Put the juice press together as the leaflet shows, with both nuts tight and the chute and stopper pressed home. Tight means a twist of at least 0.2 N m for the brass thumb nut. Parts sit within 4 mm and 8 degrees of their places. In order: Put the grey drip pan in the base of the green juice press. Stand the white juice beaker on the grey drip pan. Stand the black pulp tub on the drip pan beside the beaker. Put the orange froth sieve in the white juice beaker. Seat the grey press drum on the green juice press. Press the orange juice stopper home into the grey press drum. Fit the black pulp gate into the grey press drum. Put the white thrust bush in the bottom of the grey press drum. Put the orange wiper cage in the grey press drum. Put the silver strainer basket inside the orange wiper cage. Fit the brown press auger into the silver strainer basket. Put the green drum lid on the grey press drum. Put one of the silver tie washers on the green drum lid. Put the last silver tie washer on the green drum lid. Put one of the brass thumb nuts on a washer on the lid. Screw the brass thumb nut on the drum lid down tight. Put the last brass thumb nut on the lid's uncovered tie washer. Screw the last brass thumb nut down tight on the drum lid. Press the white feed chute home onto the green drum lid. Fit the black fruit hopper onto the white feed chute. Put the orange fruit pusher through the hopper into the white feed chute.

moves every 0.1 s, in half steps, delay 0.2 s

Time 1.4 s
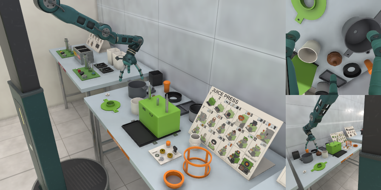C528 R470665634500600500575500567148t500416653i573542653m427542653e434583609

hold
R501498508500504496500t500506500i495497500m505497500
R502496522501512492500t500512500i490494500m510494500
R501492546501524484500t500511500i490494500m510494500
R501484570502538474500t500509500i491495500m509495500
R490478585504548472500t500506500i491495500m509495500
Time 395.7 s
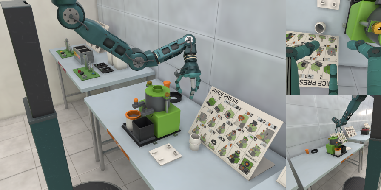C528 R558641518499600500492500600068t500458653i537521653m463521653e493596521

B522499476
R492494500
R492494502
hold
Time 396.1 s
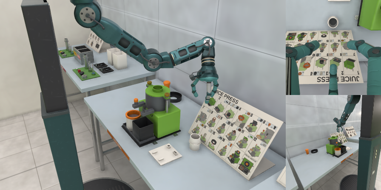C528 R569640511499600500500500600068t500458653i537521653m463521653e505596519

hold
hold
R504504501
hold
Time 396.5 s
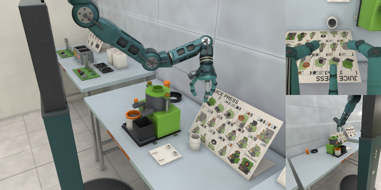C528 R568640511500600500500500600068t500458653i537521653m463521653e505596519

hold
hold
R496514499500490500500
R497534497500480500500
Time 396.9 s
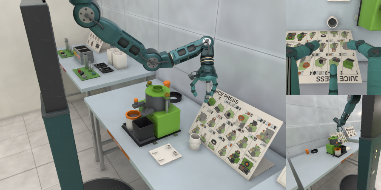C528 R568640511500600500500500600068t500458653i537521653m463521653e505596519

R494560493500464500500
R487582491500450500500
R483594490499442498500
R482598488501438498500
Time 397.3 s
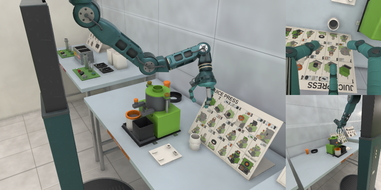C528 R567652510499600500475500597068t500458653i537521653m463521653e498603518

R484600488501436498500
R484602488499436498500
R485598489499438498500
R487590491501444498500
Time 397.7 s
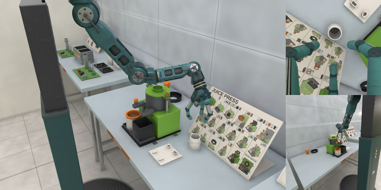C528 R563674507499600500433499574068t500458653i537521653m463521653e486613514

R490568492501458498500
R493544496499472498500
R498522499
hold
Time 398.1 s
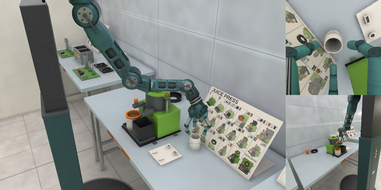C528 R561688506500600500413500549068t500458653i537521653m463521653e482616512

hold
hold
R500506500
R500514500
R502524499502498499500
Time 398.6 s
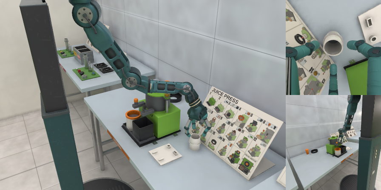C528 R561690506500600500412500548068t500458653i537521653m463521653e481616511

R502534499
R502536499500500500500
R500532500
R500524500
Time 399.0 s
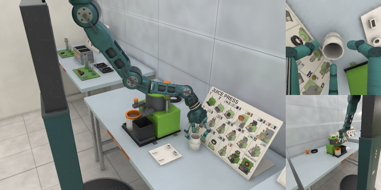C528 R561696506500600501412500547068t500458653i537521653m463521653e485614511

R500514500
R500508500
R500502500
hold
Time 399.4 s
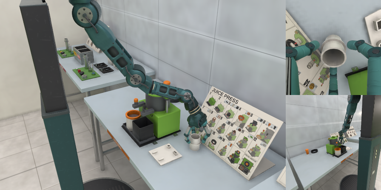C528 R561700506500600500412500547068t500458653i537521653m463521653e487612511

hold
Rt500503500i497498500m503498500
Rt500509500i492496500m507496500
Rt500512500i489494500m511494500
Rt500504499i495497499m505497499
